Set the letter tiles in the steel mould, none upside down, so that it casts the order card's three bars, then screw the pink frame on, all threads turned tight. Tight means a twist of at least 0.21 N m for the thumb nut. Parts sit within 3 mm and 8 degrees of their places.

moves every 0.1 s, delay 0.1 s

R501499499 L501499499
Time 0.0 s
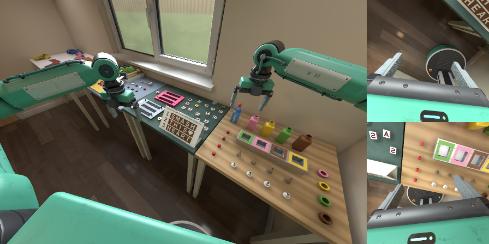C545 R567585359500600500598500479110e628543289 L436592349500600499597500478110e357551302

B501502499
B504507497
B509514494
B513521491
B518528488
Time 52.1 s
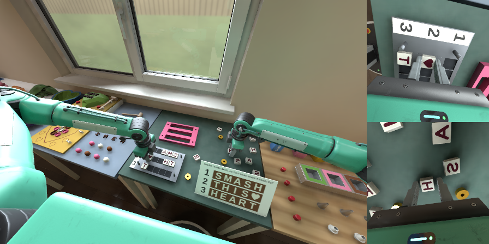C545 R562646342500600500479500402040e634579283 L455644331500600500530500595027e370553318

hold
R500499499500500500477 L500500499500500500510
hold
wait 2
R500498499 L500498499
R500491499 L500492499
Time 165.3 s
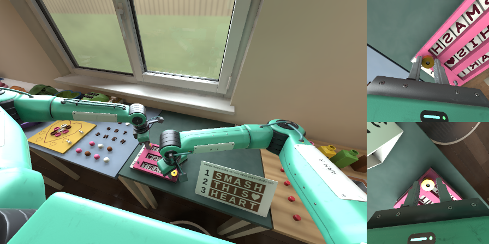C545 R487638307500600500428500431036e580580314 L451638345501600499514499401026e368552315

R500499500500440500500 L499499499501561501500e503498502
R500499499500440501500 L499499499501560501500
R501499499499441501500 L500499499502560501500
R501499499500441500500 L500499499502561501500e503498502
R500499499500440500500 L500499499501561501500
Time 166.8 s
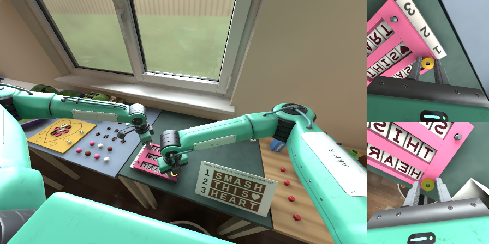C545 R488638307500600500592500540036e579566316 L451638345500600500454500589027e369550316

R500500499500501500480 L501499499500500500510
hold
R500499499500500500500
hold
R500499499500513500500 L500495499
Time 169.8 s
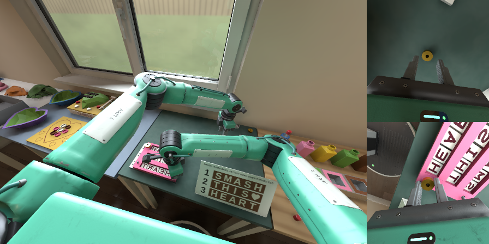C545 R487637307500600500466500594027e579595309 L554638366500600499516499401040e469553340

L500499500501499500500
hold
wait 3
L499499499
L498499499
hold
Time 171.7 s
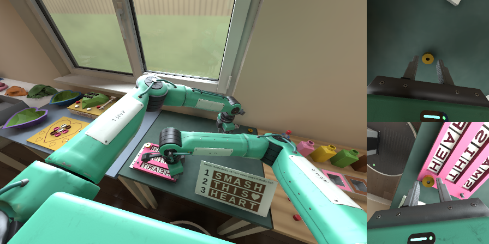C545 R488633307500600500463500593038e579593310 L554643366500600500518500402040e470555340

R540467487499467501500e543461498 L500506499
R550468486499465501500e553463491 L500502499500500500476
R554469487498464502500e559460484 L500500499
R556469490498464501500e558463478
R557469493498464501500
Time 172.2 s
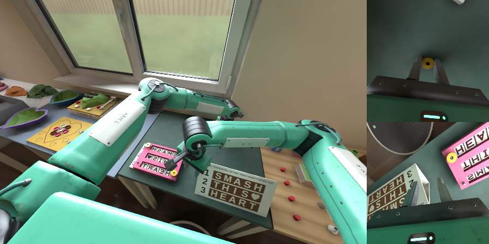C545 R508617301498600498419500558040e601575308 L554647366500600500518500402026e471558339

R557471496498464500500
R557472500498464500500
R557472504498464500500e549473460 L499495499
R556472508498463500500e545473458 L499487499e501500501
R555472513498462500500e538474458 L495478498500494500500e495491502
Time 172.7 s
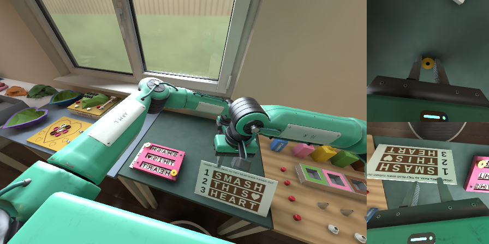C545 R538603301500600495400500497040e628562290 L554647366500600500518500402026e471557339

R553473517498461499500e530478462 L488474495500483500500e487481503
R551474522499461499500e524474465 L475472490500472500500e476472505
R549476526499460499500e518476470 L461474484500464500500e463469506
R547478531499460499500e512480477 L451477480499461499500e454467505
R544481535499460498500e507480484 L446481478499461499500e452468502
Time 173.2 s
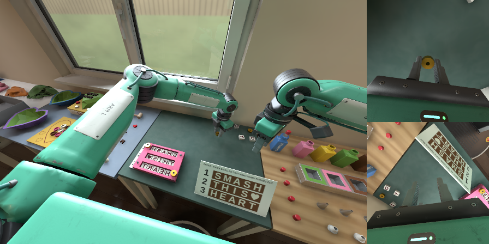C545 R566590311504600494425499434040e644549271 L545635363500600501552501414026e460546342

R542483540500460498500e502485492 L444483478499462500500e452470499
R539486545500459498500e498492500 L444486477499463500500e452473496
R536491549500459498500e494490506 L443488477499464500500e452475493
R532495552501460498500e491492512 L443489476499464500500e452476490
R527500554501460498500e489498517 L442489476499464500500e452478487
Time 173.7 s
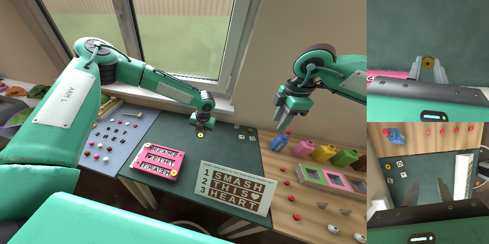C545 R587582333510599498487499401040e645542267 L517627351500600501594500466026e434529340

R523507556501460498500e486505523 L442490476499464500500e447487486
R519514557502462498500e484509526 L442491477499464500500e442498486
R515522557502463498500e483512528 L441493477499464500500e435511485
R510532554502465498500 L441494477500464500500e436512480
R507542548502467499500 L441495476500464500500e436520476
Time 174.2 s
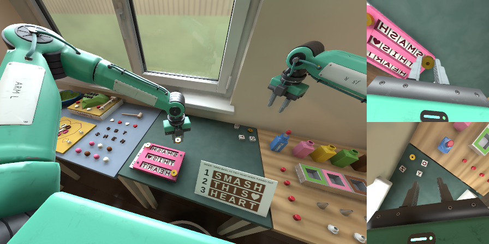C545 R600586362511599506552500415040e639544277 L488622340500600500596500529026e405524332

R504551539502471499500e486530522 L443495476499463501500e436524472
R502559528502475499500e489534517 L443497476499462501500e434530466
R499565517502481499500 L444500477499461500500e437532459
R498567508502487499500 L444503477500460500500e440537453
R498562503501493499500 L451506480500461501500
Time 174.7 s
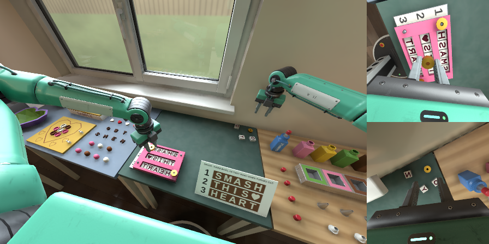C545 R603612380507599512586500448040e634557285 L459620327501600500557500582026e371536315

R498552500 L463511485500465501500
R499538500 L477512491500474501500e481520479
R500525499 L489512495499484500500e491516490
R500513499 L496508497500492500500e498510498
R500505499 L499504499
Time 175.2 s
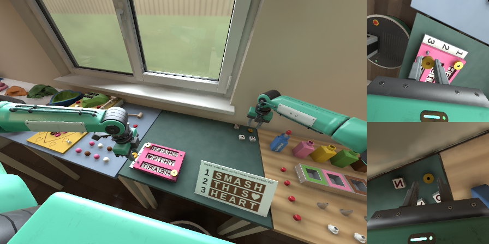C545 R603637381507599513589500454040e632568287 L443625321500600500507500600026e355549299

L500500499500499500500
hold
hold
hold
hold
L501499499
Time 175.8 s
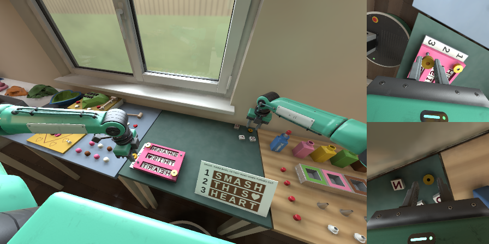C545 R603638381507599514589500454040e632569287 L442627321500600500504500600026e354551299

hold
hold
hold
L502508498
L504516498
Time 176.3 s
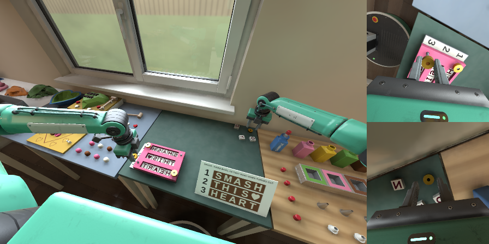C545 R603638381507599514589500454040e632569287 L443627321500600500504500600026e355551299

L504517499
L502512499
L500507498e501508502
L499504498e500510500
L500501499
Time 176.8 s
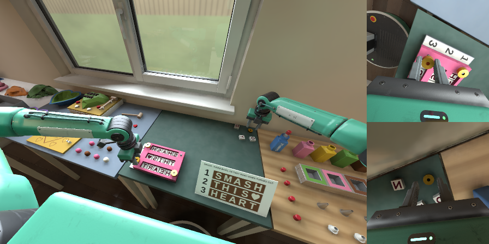C545 R603638381507599514589500454040e632569287 L444634321500600500504500600026e356553302

hold
hold
L500499499
hold
L500501499
L500502500
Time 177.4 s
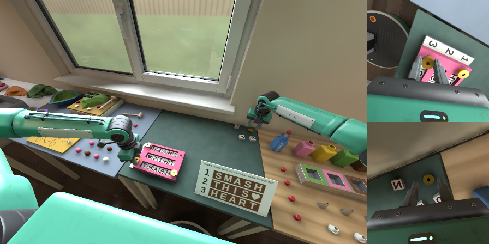C545 R603638381507599514589500454040e632569287 L444634321500600500504500600026e356554301

L500503500
L500502499
L500502499
L500502499
hold
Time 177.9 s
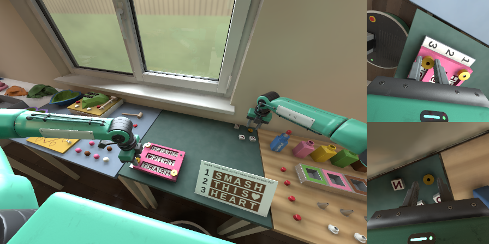C545 R603638381507599514589500454040e632569287 L444636321500600500504500600026e356555302

hold
hold
R501508499500499500500 L500501499
R502516499 L500502499501504500500
R502519499 L500502499501523500500
R501515500 L501500499500545501500e502498504
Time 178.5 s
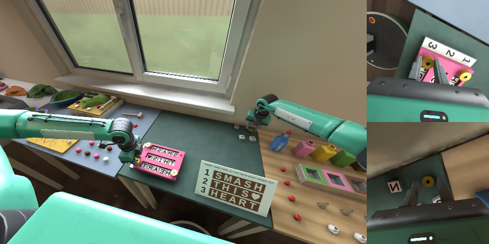C545 R603642381507599513589500455040e632570287 L443637321500600500509500600026e356555302

R500510499 L501500499500556501500
R500504499501500500477 L501500499500559500500e504495504
R501500499 L501500498500559500500
L501500498501559500500
L501500498500558500500e503496503
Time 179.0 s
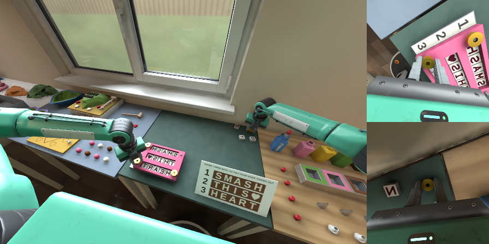C545 R603646381507599514589500455027e631573287 L444637321500600500588500547026e357554303

L501500497500558501500
L501500497500559501500e501503502
R500498499 L501500497500559501500
R500492499 L500500497500559501500
R499483498500499500500 L500500497500559501500
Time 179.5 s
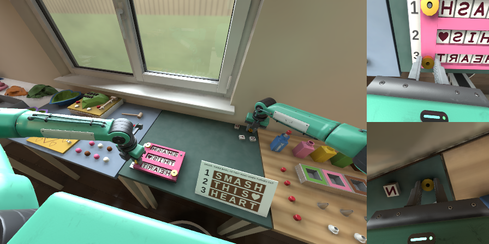C545 R603646381507599514589500455027e631573287 L444637321500600500585500447026e357554302

R492474492500493500500 L500500497500558501500e502496503
R482469484500486500500 L500500497500558501500
R468470475500481501500 L499500497500559501500
R457475467500479501500 L499500497500559501500
R449479464500479500500 L499500497500558501500
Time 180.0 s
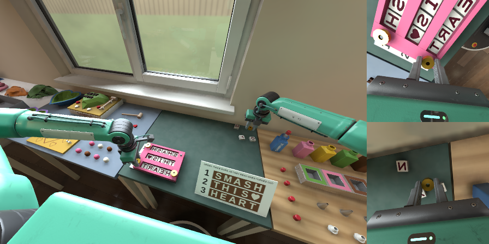C545 R593633374504599516597500474027e635567284 L443637321501600500497500400026e356554302

R446482465499479500500 L499500497501558501500
R443485466499480500500 L499500498501559501500
R442487468499480501500 L498500498500559501500
R441488469500480500500 L498500498500559501500
R441489470500481500500 L498500498500558501500
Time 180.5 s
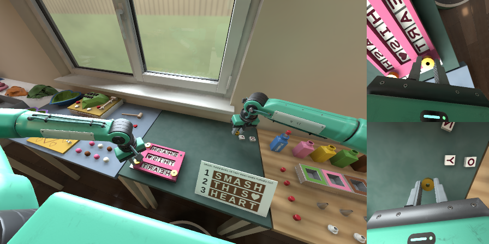C545 R565625356498599516599500511027e635564284 L443638321501600500412500453026e356554302

R439490472500481500500 L499500499500558501500
R439491474499481501500e476494524 L499500499500558501500
R439492475499481501500e471495526 L499500499501559501500
R439492476500481500500 L499500499501559501500
R438494478500480500500 L499500499501558501500
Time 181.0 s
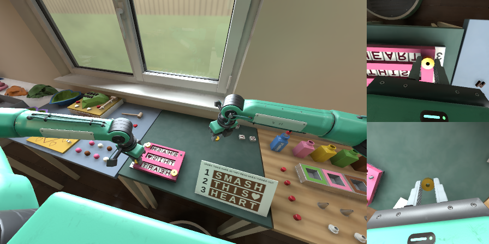C545 R534621343493599514590500544027e625561294 L444637321501600500415501552026e356554302

R437496480500479500500 L499500499501554501500
R437499482500479501500 L500500499501535501500
R438502484500478501500 L500500499500514501500
R448507487500480501500
R461511491500483500500
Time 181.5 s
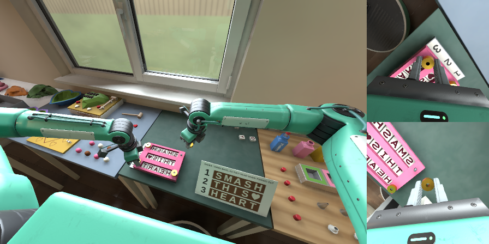C545 R502621333488599510567500574027e603561309 L444637321501600500462501592026e357554303

R478513495500487500500
R491511498500492501500
R499507499
R501502499
hold
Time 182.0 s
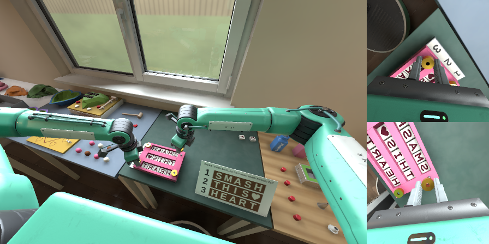C545 R494626332486599508554501584027e593565312 L444637321500600500462500593026e357553303

hold
R502508499
R503517499
R503517499
R502511499
R501507499
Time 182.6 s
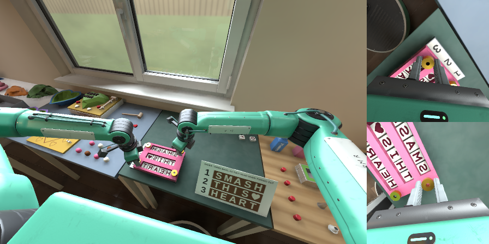C545 R494631331486599508555501584027e594568312 L444637321500600500462501592026e357553303

R501505499
hold
hold
hold
R500500498
R500501498
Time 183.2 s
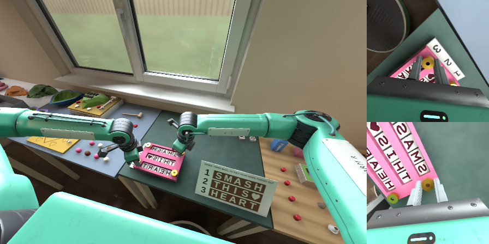C545 R495634332486599508555501584027e594570312 L444637321500600500462501592026e357553303

R500502498
R500502499
R501503499
R501502499
R501501499
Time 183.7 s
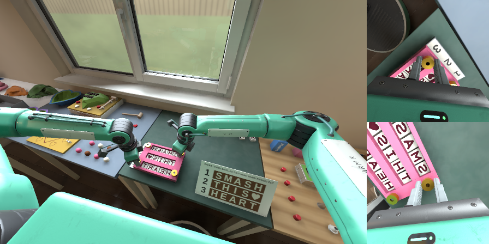C545 R494635331486599508555501584027e594570312 L444637321500600500462501592026e357553303

hold
hold
hold
L500500499501500501510
hold
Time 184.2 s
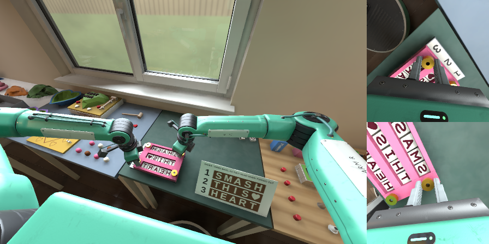C545 R495636331486599508555501584027e594571312 L444637321500600500462500592027e357553303

L500500499500500500500
hold
R500500499 L500499499500487500500
R500502499 L501498499500463500500
R501502499501510500500 L500498499500446500500
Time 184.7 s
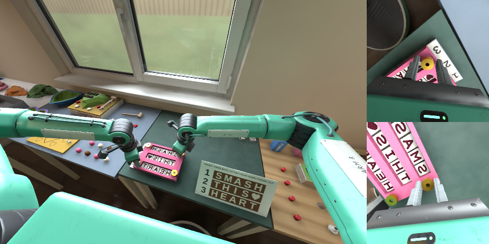C545 R494636331487599508555501584027e594571312 L443638321500600500450500587036e357554303

R500500499501528500500 L500499498500440500500e499502500
R501500498500542500500 L500499498500439499500
R501500498500547500500 L501499499500439499500
R501500498500547499500 L501499499500439500500e501501502
R500500498500547500500 L501499498500439500500
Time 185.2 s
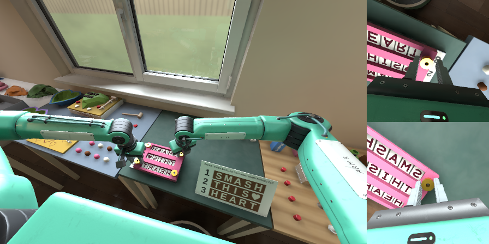C545 R495636331494599515592500539027e591572312 L443638321500600500400500498036e356556301

R500500497500548500500 L501498498500439500500
R500500497500548500500 L501499498500439499500e500501500
R500500497500538500500 L501499499500439499500
R500500497500519500500 L501499499500439500500
L500499499500439500500
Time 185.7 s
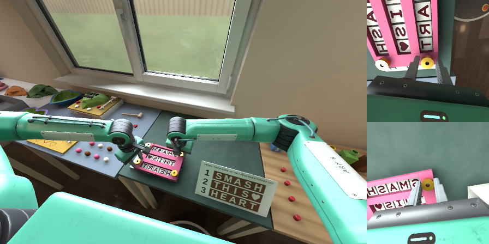C545 R495637331505599515594500466027e585575313 L444638321500600500456500410036e356557301

L501499499500439500500e499501501
L501499499500440499500
L501499499500439499500
L500499499500439499500
L501499499500439499500e502501501
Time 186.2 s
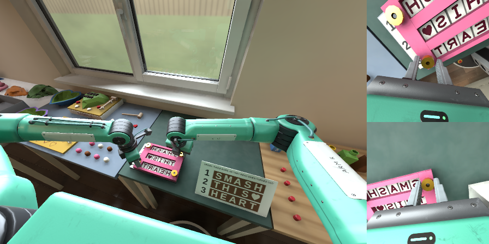C545 R495637331506599515594500465027e584576314 L444638321500600500559500419036e356559301

L501499498499439500500
L501499499499439500500
L500499499500439499500
L500499499501439499500e499502498
L500499498500440500500
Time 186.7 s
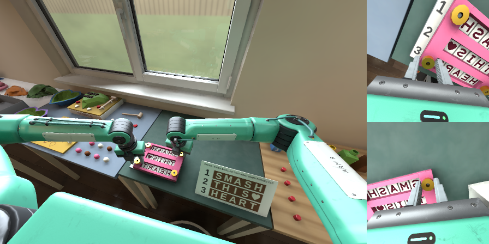C545 R495636331506599515594500465027e584575314 L444637321500600500599500516036e356560301

L501499499500440500500
L501499499500452499480e500501501
L500499499500475499500
L500499499500493500500
hold
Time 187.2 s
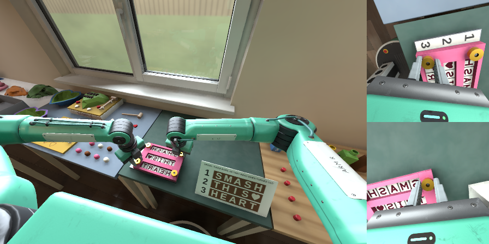C545 R495636331505599515594500465027e584576313 L444638321500600500561500579026e356561301

R500500497499500500510
hold
hold
hold
R500499499499490501500 L500499498500513500500
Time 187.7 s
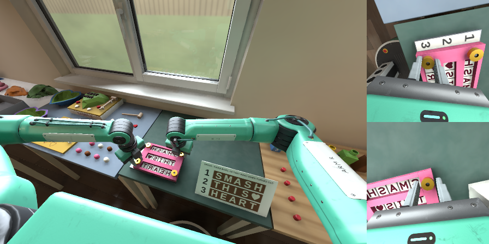C545 R495637331506599514594500465037e584576314 L444638321500600500561500580026e356561301

R500499499496471501500 L500499498500537501500
R501499499493457501500 L500499498500555501500
R501498500493452500500e505497499 L500499498500561501500e501496501
R500498499493452499500 L499499498500561501500
R500499499493451498500 L499499498500562501500
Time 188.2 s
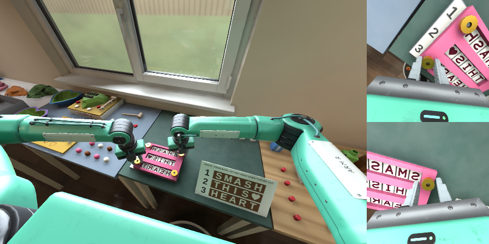C545 R494636331499600507597500525037e587574313 L444638321500600500599500516026e356560301

R500499499495462498500e498497501 L499499498501562501500e501497502
R500499499497480499500 L499499498501562501500
L499499498501562502500
L499499498500562502500e502496503
L499499498500562502500
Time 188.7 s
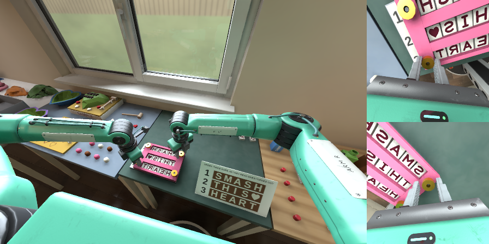C545 R494637331500600500577500564037e586573314 L444638321501600500560500420026e356559301

L500499498501562501500
L499499498501562501500e503496502
L499499498501562501500
L499499498501562502500
L499499498501562501500
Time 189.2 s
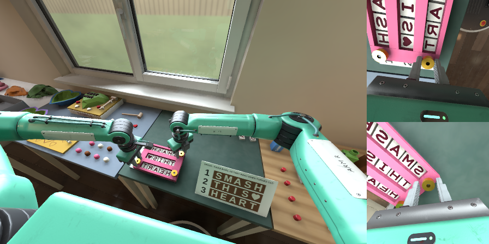C545 R494636331500600500577500563037e586573314 L444638321501600500457500410026e356557302

L500499498501563501500e501496502
L500499498501563501500
L500499498501562501500
L500499498500562501500e501496502
L500499498500562501500
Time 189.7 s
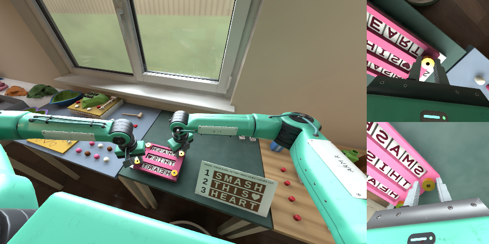C545 R494637331500600500578500563037e586573314 L444638321500600500400500497026e357556302

L500499498501562501500
L500499498501562501500e502496502
L500499498500562501500
L500499498500549502500
L500499498500525501500
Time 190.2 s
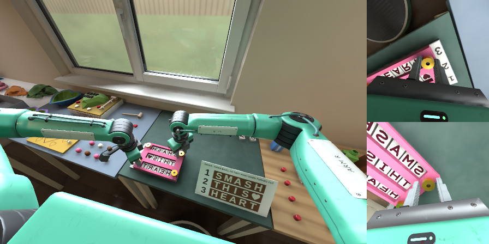C545 R494636331500600500578500563037e586573314 L444638321501600500450501587026e357554302

hold
hold
hold
R501499498501500500480 L500499498500500500510
hold
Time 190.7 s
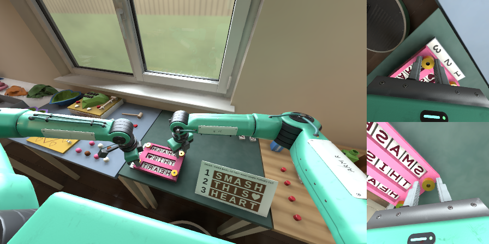C545 R494636331500600500578500563037e586573314 L444638321500600500462500592027e357554303

R500499499500500500500
hold
hold
hold
hold
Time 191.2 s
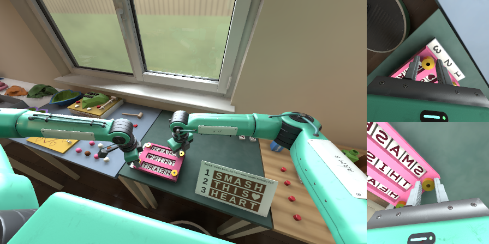C545 R495636331500600500578500563027e586573314 L444638321500600500462501592036e357554302

hold
R500499497500513500500 L500499499501487500500
R500499497500536500500 L500499499500464500500e501500501
R500499497500554500500 L500499499500447500500
R500499497500561500500 L501498499500440500500
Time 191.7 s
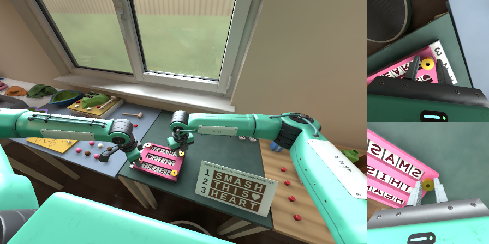C545 R495636331500600500594500535026e586573313 L444638321500600500434500575036e357554302

R500499497500562500500 L501499498500439500500e499502501
R499500497500562500500 L501499498500439499500
R499500497500562500500 L501499499500439499500
R499500497500562500500 L500499499500439500500e500501501
R499500497500562500500 L500499499500439500500
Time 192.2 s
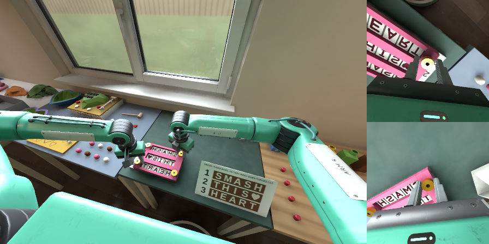C545 R495637331500600500574500432027e586578313 L444638321500600500403500476036e356556302

R499500497500562500500 L501499499500439500500
R499500497500562500500 L500499499500439499500
R499500498500562500500 L500499499500439499500e501502500
R498500498500562500500 L500499499500439500500
R498500498500562500500 L501499499500440500500
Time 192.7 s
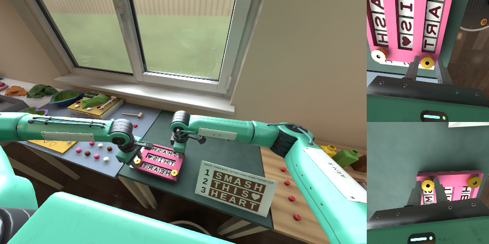C545 R495636331500600500473500404027e586583312 L444638321500600500476500403036e356558301

R499500498500562500500 L501500499500439499500e500503500
R499500498501562500500 L500499499500439499500
R499500498501562499500 L500499499500439499500
R499500498500562499500e495519495 L501499499499439499500e501501501
R499500498500562500500 L501499499499439499500
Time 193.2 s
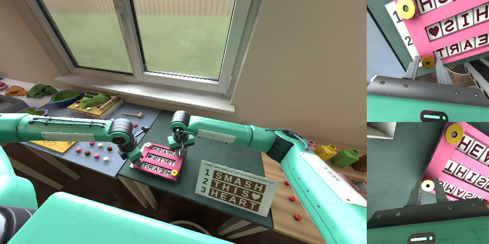C545 R495636331500600500402500480027e586589310 L444637321500600500575500434036e356559301

R499500498500562500500e497509497 L500499499500439500500
R500500498500562500500e499501500 L500499498500439500500
R500500498501562499500 L500499499500439500500
R500500498500562499500 L501499499500440499500e499503500
R500501498500562500500 L501499499500440499500
